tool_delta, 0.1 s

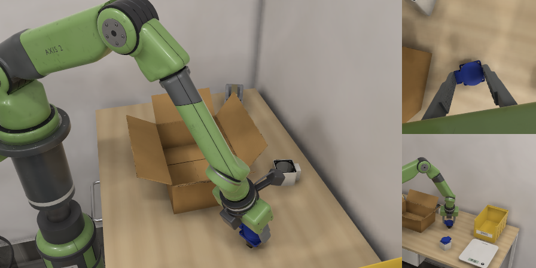R 108 640 514, 28 93 25, 67 0 -74, 56. Camera 682, 0 61 80, 100 0 0

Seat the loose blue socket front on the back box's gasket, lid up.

R502502497498500501491
